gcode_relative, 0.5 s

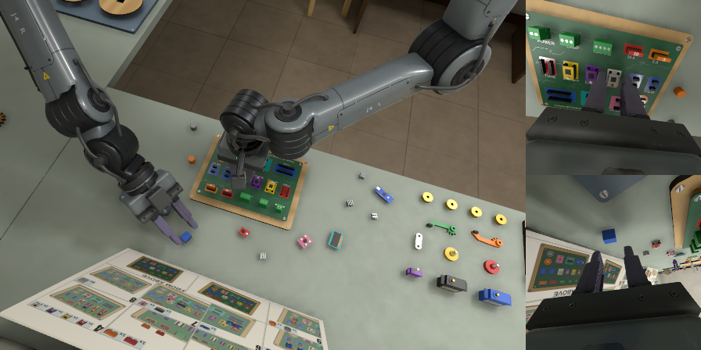R 438 -101 47, 29 64 -71, -91 42 0, 34. L 275 -28 43, 2 0 -100, 0 -100 0, 25. Base. Camera 595 62 703, -45 -6 -89, -29 95 8

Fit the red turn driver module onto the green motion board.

T1 G91 G1 X0.1 Y-0.4 Z-0.2
T2 G91 G1 X73.7 Y28.1 Z15.7 A0.0 B0.8 C-11.1 S35.5
